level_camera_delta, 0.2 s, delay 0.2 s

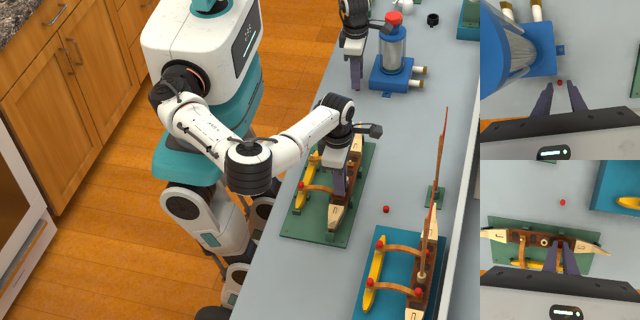R 67 1295 1111, 0 100 0, -32 0 -95, 13. L 155 1331 1537, 0 100 0, -27 0 -96, 36. Base. Camera 1368, -10 72 69, 99 14 0

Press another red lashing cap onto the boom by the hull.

R500505500500500500487 L500500500
